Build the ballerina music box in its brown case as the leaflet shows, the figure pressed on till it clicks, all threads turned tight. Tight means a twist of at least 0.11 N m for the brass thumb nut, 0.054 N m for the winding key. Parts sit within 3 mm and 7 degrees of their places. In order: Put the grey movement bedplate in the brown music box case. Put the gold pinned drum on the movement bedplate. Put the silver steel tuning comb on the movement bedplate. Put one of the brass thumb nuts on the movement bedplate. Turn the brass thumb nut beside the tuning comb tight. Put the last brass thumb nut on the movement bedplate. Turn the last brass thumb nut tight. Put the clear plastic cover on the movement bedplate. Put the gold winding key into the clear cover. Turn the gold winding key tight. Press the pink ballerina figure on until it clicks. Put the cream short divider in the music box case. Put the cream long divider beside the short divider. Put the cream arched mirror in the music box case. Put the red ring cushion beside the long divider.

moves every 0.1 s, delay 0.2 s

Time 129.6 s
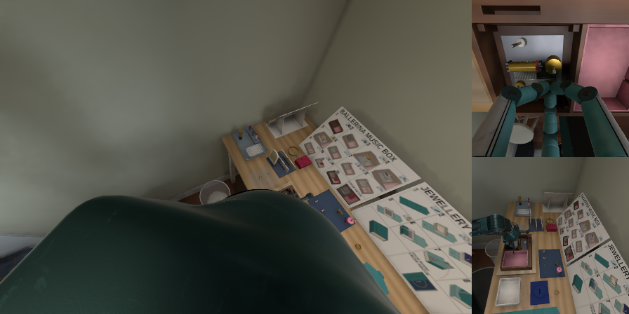C561 R559695286500600500481500402003t500490652i508504651m491505653e497646243

R498500500500503500500
R499498500500469500500i502501502
R500498500500449500500i502501502
R501498501501444500500
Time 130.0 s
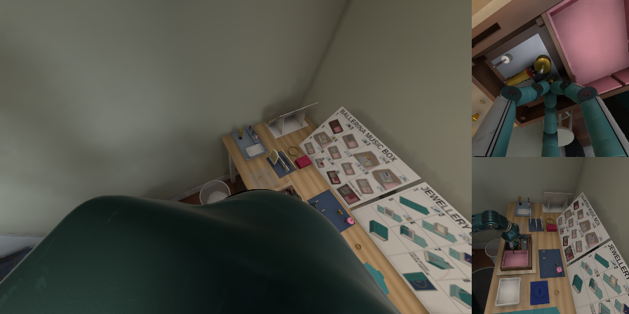C561 R558695286500600500453499412003t500490652i508505652m491505653e493645239

R501501501501459500500i500500499
R501504500501483500500
R500505500500516501500
R499503499500543501500
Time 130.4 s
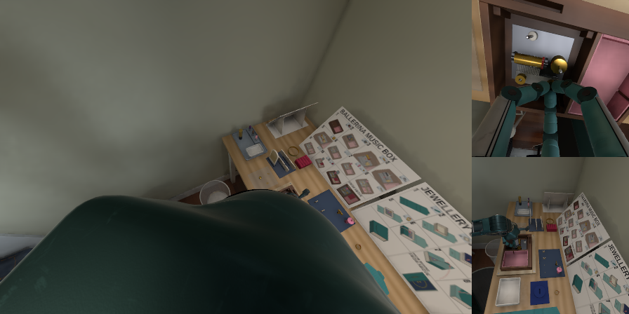C561 R558695286500600500515500401004t500490652i509505653m491505653e499647244

R499502500500554500500
R499502500500554500500
R500500501500534499500i500500501
R500498500500496499500m499501501
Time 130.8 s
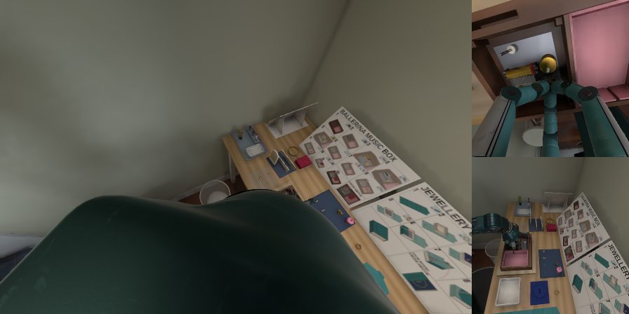C561 R558695286500600500460500409004t500489652i509505652m492505652e494646241

R500497500500464500500m499501500
R501497500500448500500
R501498501501445500500
R501502501501463500500
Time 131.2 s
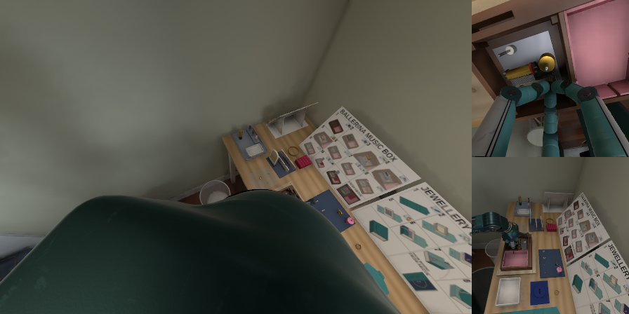C561 R558694286500600500473500404004t500489652i509505653m491505653e494646240

R501505500500489500500
R500504499499522501500
R499504500499546501500
R498503500500555501500i502501501
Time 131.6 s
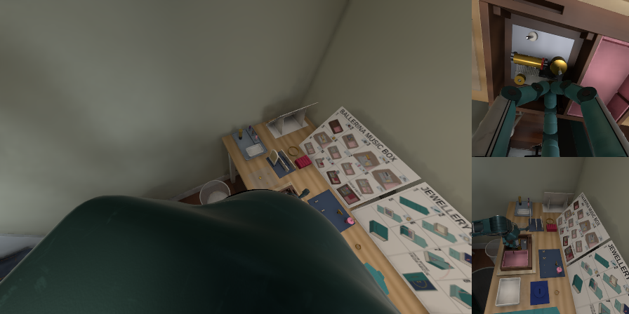C561 R558695286501600500511500401003t500489652i507504652m491505652e500647244

R497503500500554500500
R498501500501527500500i503501502
R498499500501487500500
R499498500500459500500
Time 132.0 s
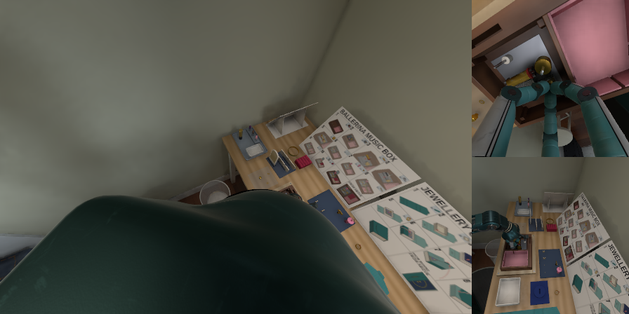C561 R559695286500600500443500418004t500489652i508504651m491505652e493645239

R501498501500446499500
R502499501500448500500
R501502500501468500500i500500499
R500505500500496500500
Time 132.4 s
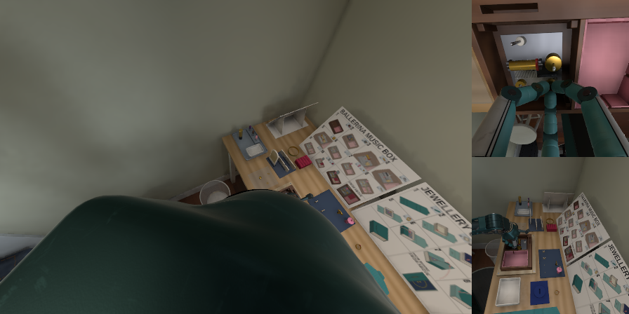C561 R558694286500600500497500400005t500489652i510506653m491505652e496646242

R500504499500528501500i499500499
R499502499500549501500
R499502500500555500500m501500500
R499501501500550499500i500500501
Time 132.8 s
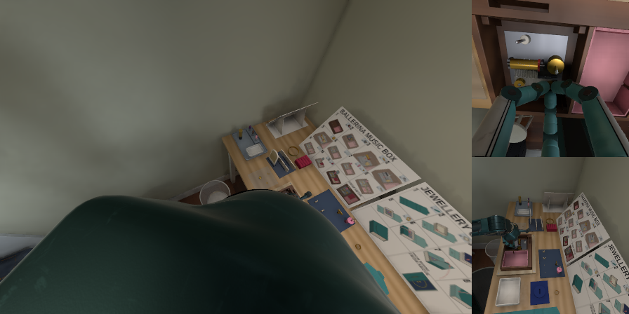C561 R558695286499600500489500401005t500489652i509505652m491505652e498647243

R499499500500519499500
R500497500500481500500
R500497500500455500500
R501497501500445500500
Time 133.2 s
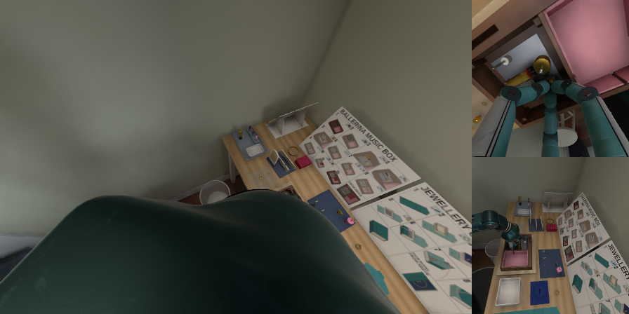C561 R558695286500600500448500415005t500489652i509505653m491505652e492645238

R501500501501451500500
R502503500501472500500
R501505500500502500500
R499504500499533501500
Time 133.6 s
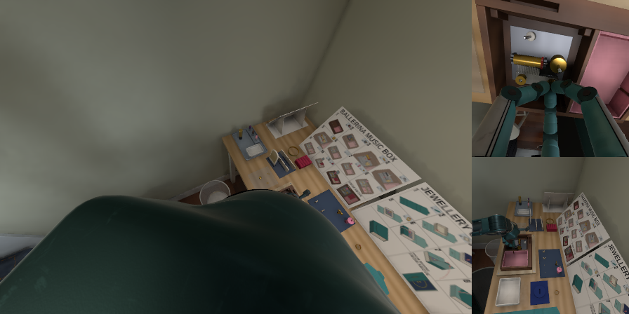C561 R558694286500600501513501401004t500489652i509505653m491505652e499647244

R498503500499552501500
R498503500500555500500i502501501
R498503500501546500500i502501501
R498501500501511500500i503502502
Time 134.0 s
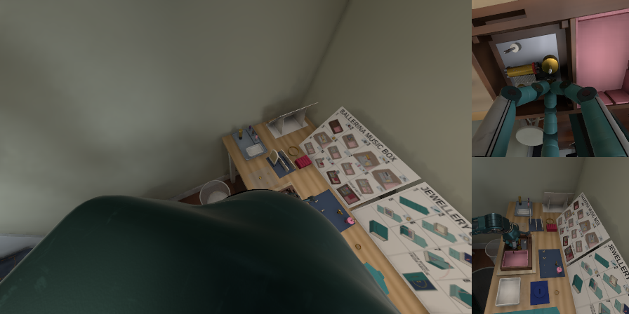C561 R559695286500600500466500406003t500489652i507504652m491505652e495646242

R499498500500475500500
R500497500499452500500
R501498501500444500500
R501501501501455500500i499500500
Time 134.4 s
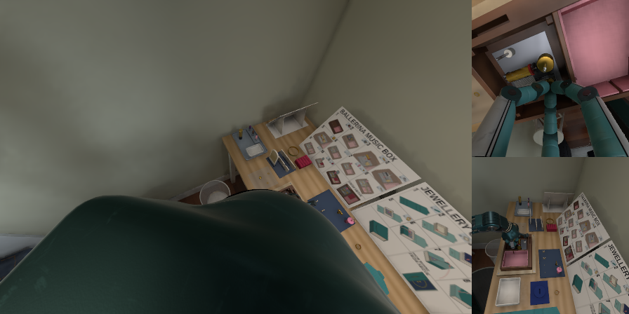C561 R558694286500600500465500406005t500489652i509505653m491505652e493646240

R501504500501478500500i499499499
R500505499500509500500
R500503499499538500500
R499502499500553501500
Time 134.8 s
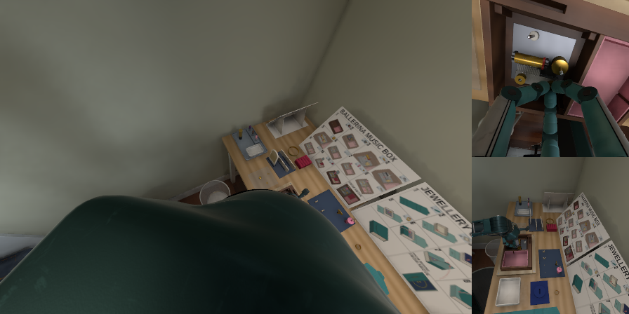C561 R558695286500600501514501401004t500489652i509505652m491505652e500647244

R499502500500555500500
R499502501500547499500
R500501501501528499500i500500501
Ri500500501
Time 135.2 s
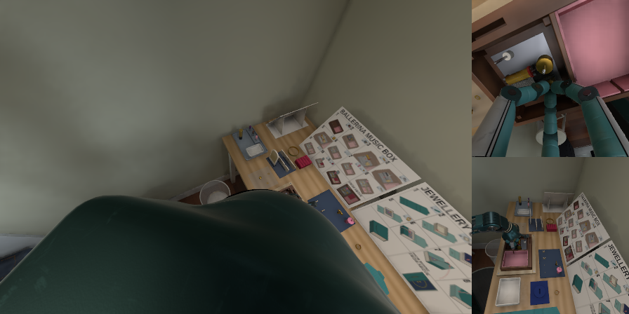C561 R559695286499600500447499415004t500489652i509505652m491505652e493646239

Rt500501500m499500501
hold
R500501500500494500500
R499500500499476500500
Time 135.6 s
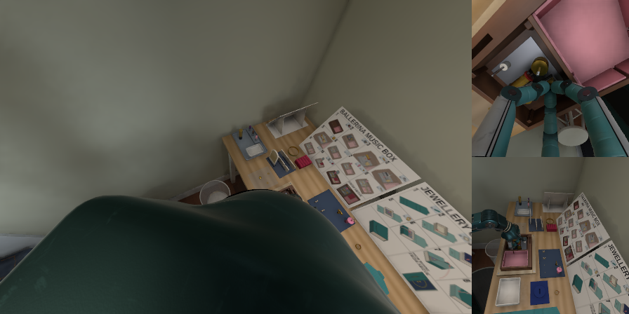C561 R558695286500600501435501424004t500490652i509505652m491505653e492645237

R499498500499459500500
R500497500500448500500m500500499
R502498501501444500500
R502501501501459500500t500499500
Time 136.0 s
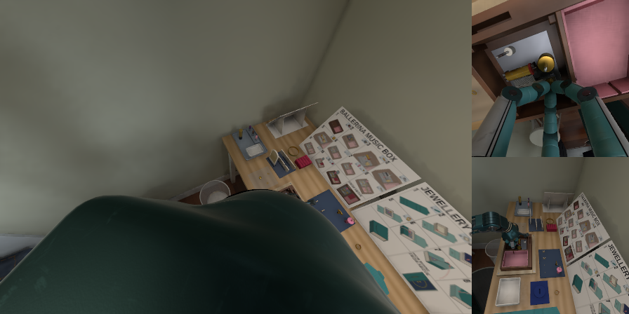C561 R558695286500600499469499405004t500490652i509505653m491505653e493646240

R501505501
R500505500500516501500
R499503499500543501500
R498503499499555501500
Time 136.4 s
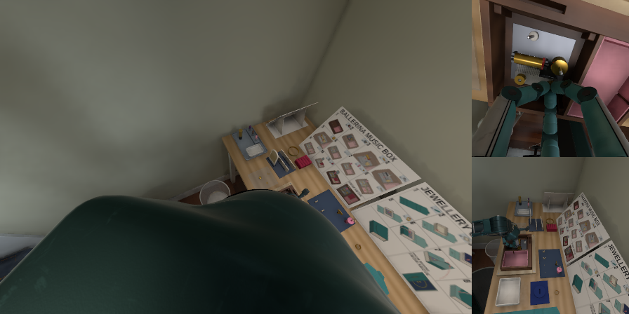C561 R558695286500600501513500401004t500489652i508505652m491505652e500647244

R498503500499554500500m500500501
R499501501500534499500
R498499500501496500500i501501500
R499498500500464500500i501501500
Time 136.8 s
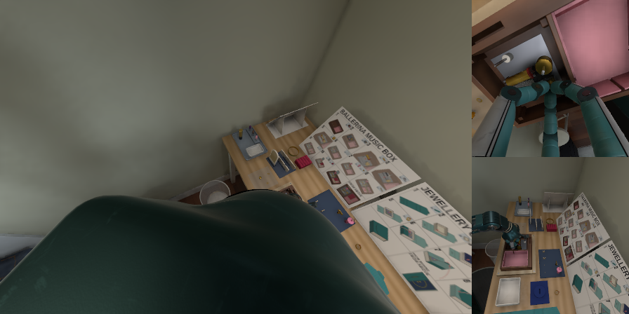C561 R559695286500600499445499416004t500489652i508505652m491505652e493646239

R501497501500448500500
R502498501501446500500
R502502500501463500500
R501505500501489500500i499500500
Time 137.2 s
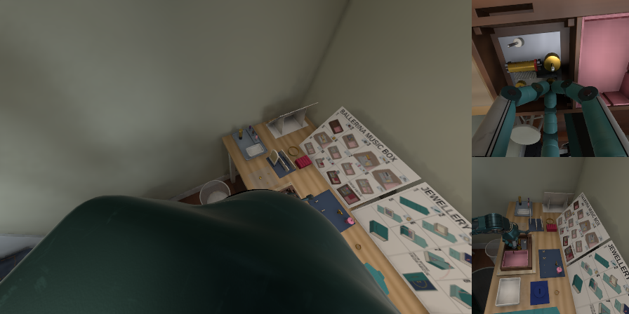C561 R558694286500600500493500400005t500489652i509505652m491505653e496646242

R500504499500522500500
R499503499499546500500
R499503500499555500500
R499503501500553500500
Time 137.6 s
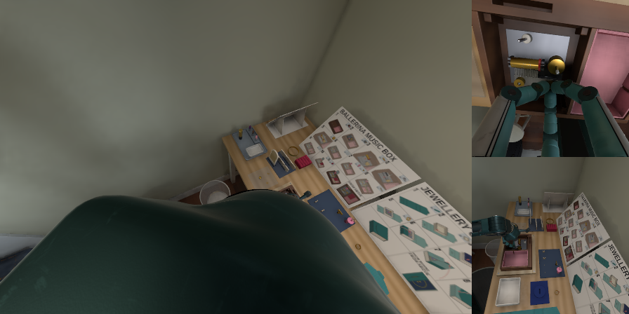C561 R558695286500600500493500400004t500489652i509505652m491505653e498647244

R499501501501527500500t500501500
R499498500501488500500i500500501
R500497500500459500500
R501498501500446499500
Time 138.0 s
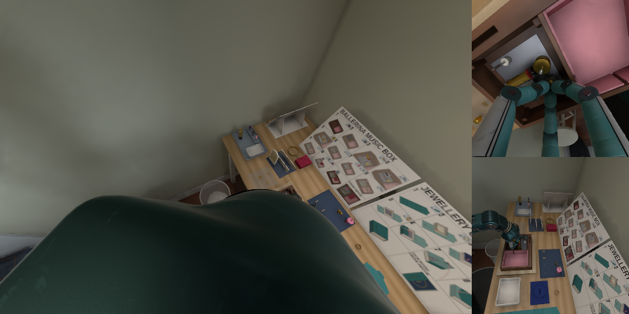C561 R558695286499600500446500416004t500489652i509505652m491505653e492645238

R501499501501448499500
R501503500501468500500
R501505500500496500500i499499499
R500504500499528501500
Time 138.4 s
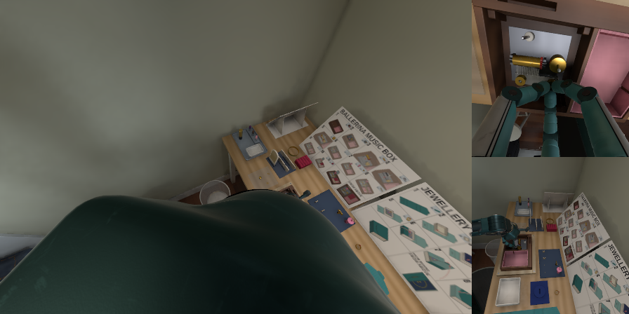C561 R558694286500600501512501401005t500490652i510506653m491505653e498647243

R499503500499549501500
R499503500500555500500m501500499
R499503500500551499500
R499501500501519500500i501500500
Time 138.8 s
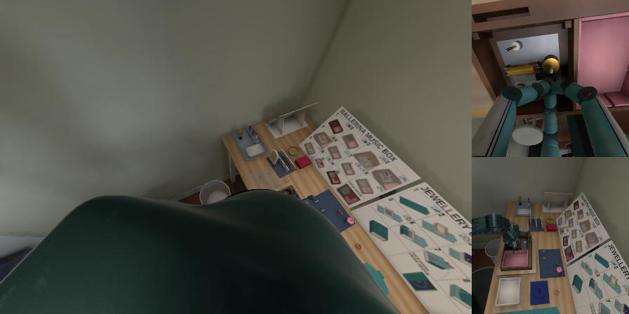C561 R559695286500600500470500405004t500490652i509505652m491505653e496646242

R499498500501481500500t500499500
R499497500500455500500
R501498501500445499500
R502500501500451500500
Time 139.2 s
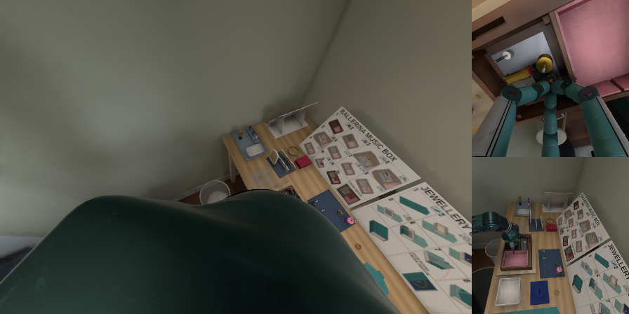C561 R558695286499600500462500407004t500490652i509505652m491505652e493645239

R502503500500473500500
R501505499500502500500
R499504499500533500500t500501500
R498503499500551501500i501501502m501500500
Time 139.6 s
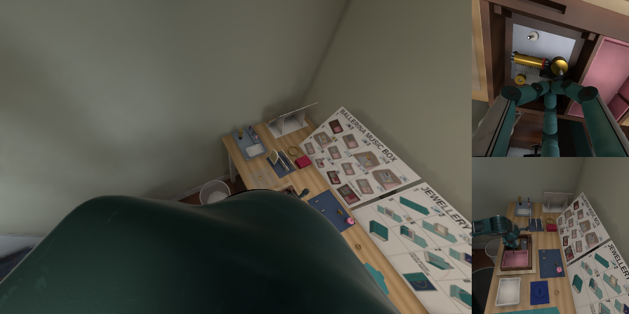C561 R558695286500600500514500401004t500489652i508505651m491505652e500647244

R498503500500555501500
R498503500500547500500i502501502
R498501500500512500500i502501502
R498499500500475500500i503501503
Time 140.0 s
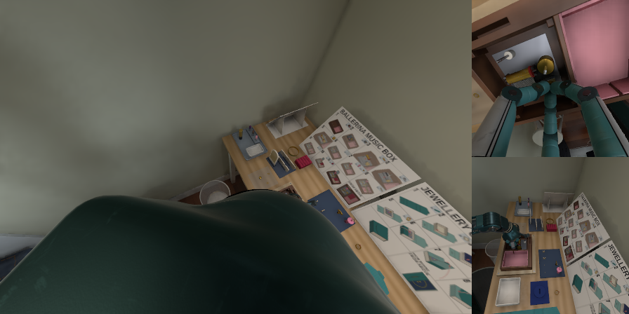C561 R559695286500600500451500413003t500490652i508504651m491505652e494646240

R500498500500452500500
R501499501501444500500
R502501501501455500500i502501501
R501504500501478500500
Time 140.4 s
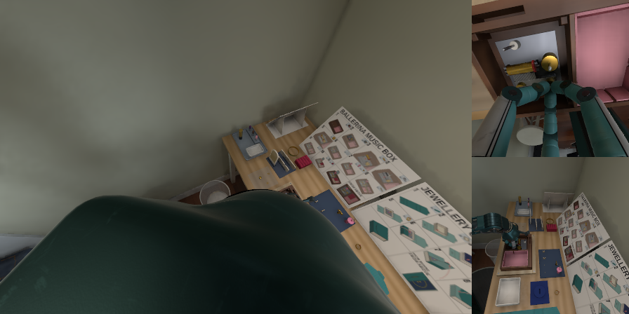C561 R558694286500600500485500401004t500490652i509505653m491505652e495646241

R500505500500509500500
R499504500499538501500i501500500
R499503500499553501500
R498503500500554500500
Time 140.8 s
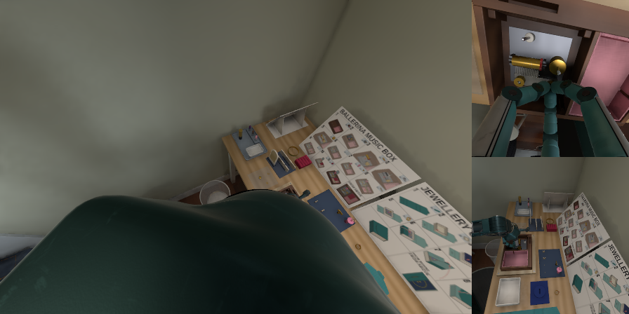C561 R558695286500600500501500400004t500490652i509505653m491505652e499647244

R499502500501541499500
R499500500501504500500
R499498500500469500500t500499500m499500501
R500497500500449500500
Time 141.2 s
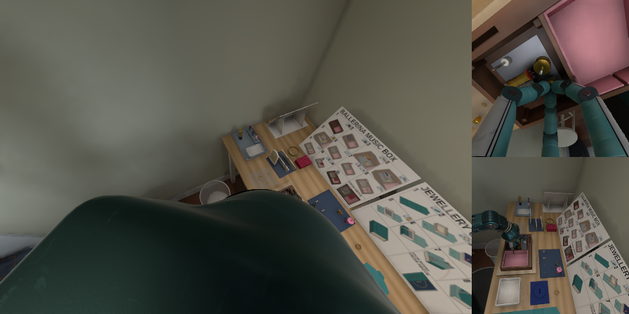C561 R558695286500600500443500418004t500490652i509505653m491505652e492645238

R501498501500444500500
R502501501501460500500i499500500
R501504500i499500499
R500505499500515500500t500501500
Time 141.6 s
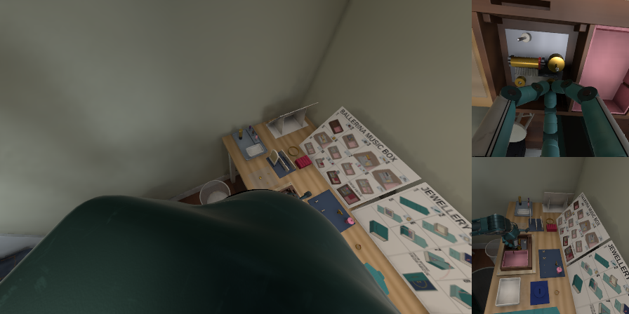C561 R558695286500600500508500400005t500489652i510506653m491505653e498646243

R499504500499542500500
R499503500499555500500m501500500
R499503500500555500500
R500502500501543500500i500500501
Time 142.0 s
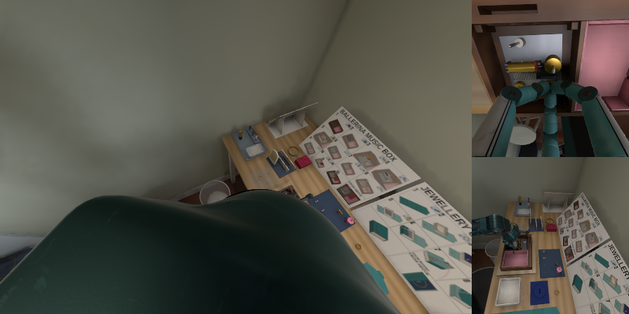C561 R559695286500600500478500402004t500490653i509505652m491505653e497646243

R500502500501523499500
hold
Ri501501501m500500499
R500503501500501500500
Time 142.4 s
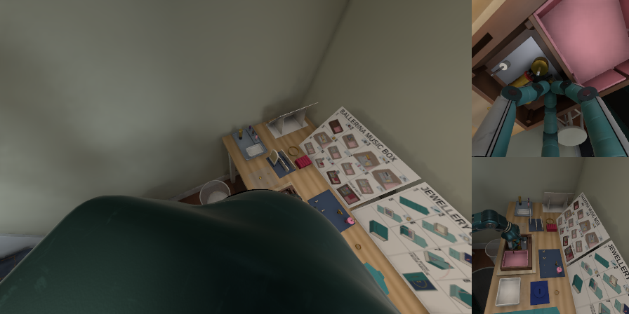C561 R558695286500600501435501424004t500490653i508505652m491505653e492645237

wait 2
R499500500500480500500
R499498500499460500500m500500501
R500498500500448500500
R502498501500443500500
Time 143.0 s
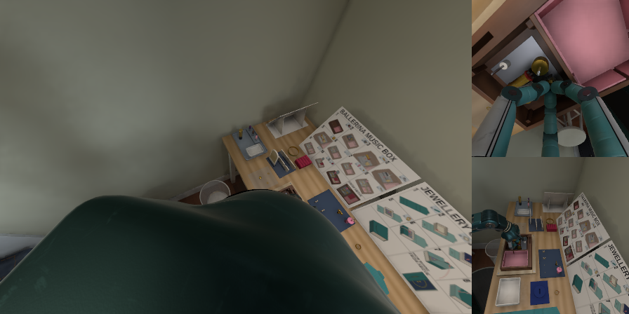C561 R558695286500600500442500418004t500490653i509505652m491505652e492645238

R502500501501455500500
R502504500501478500500
R500505499500510501500
R499504500499538501500
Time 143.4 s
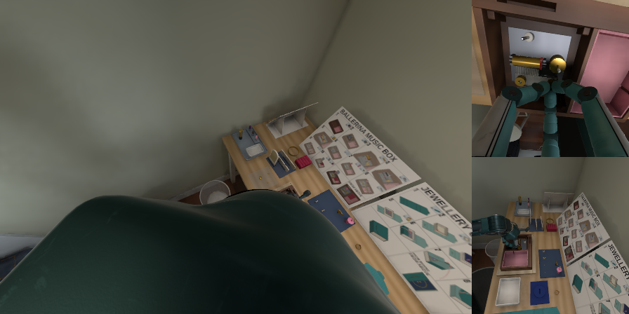C561 R558695286501600500511500401005t500490653i510506653m491505653e499647244

R499503500499553501500
R499503499500555500500
R499502500500541499500
R499500500500503499500
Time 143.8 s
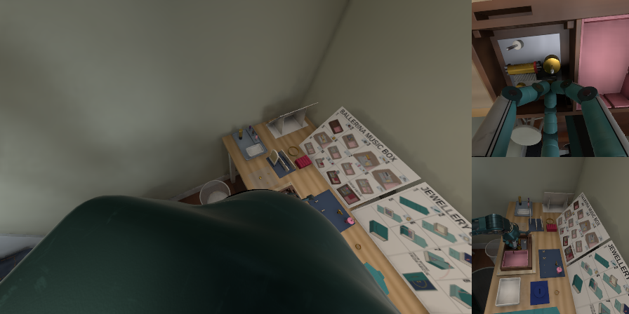C561 R559695286500600500472500404004t500490653i509505652m491505653e495646241

R499498500500469500500
R500498500500450500500
R502498501501444500500
R502501501501459500500
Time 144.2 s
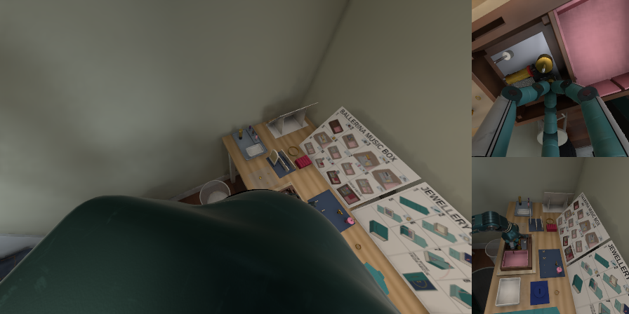C561 R558695286500600500461500408004t500490653i509505653m491505653e493646240

R501504500i499499499
R500505499500516500500
R500504499499543500500
R499503500499554500500
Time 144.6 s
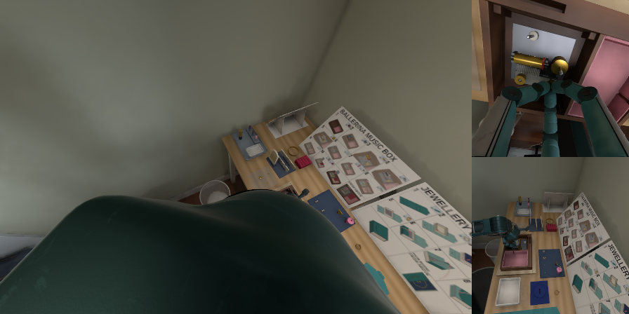C561 R558695286500600501515500401004t500490653i509505653m491505653e500647244

R499503500500554500500
R500502500501534500500
R500499500501496500500i500500501
R499497500500464500500
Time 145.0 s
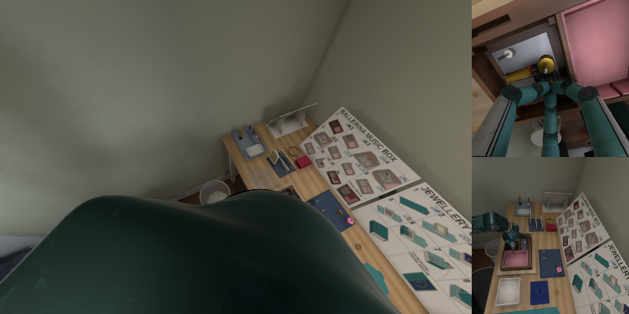C561 R559695286500600500451500413003t500490653i509505652m492505652e493645239

R500498500500447499500
R502499501500445499500
R502502501501464500500
R501504501500490500500i499500499
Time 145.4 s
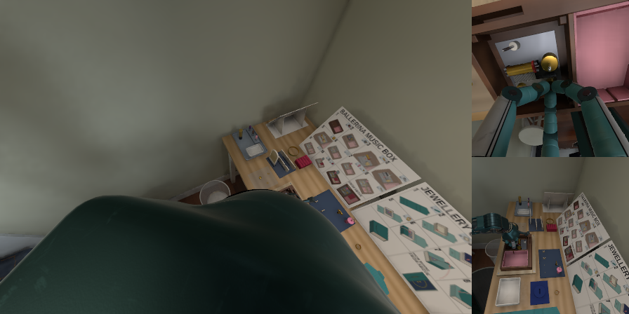C561 R558695286500600500483500401004t500490653i510506653m491505653e495646242

R500504499500522500500
R499504500499546500500
R499503500500555501500
R499503500500553500500
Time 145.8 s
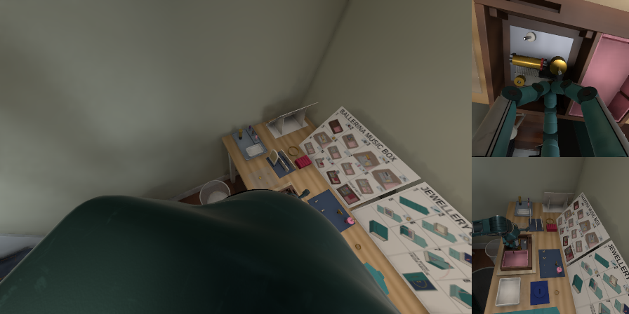C561 R558695287500600500503500400004t500490653i509505652m491505652e498647244

R500501500500527500500
R499499500500488499500
R500498500500459500500m499501500
R500498500500446500500
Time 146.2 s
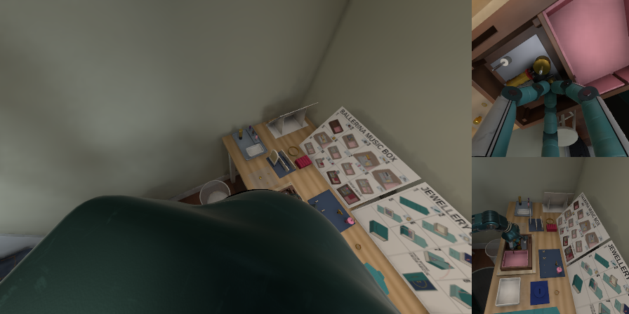C561 R558695286499600500443500418003t500490653i509505652m492505652e492645238

R502499501501448500500t500499500
R502502501501468500500
R501505501500496500500
R500504499500528500500
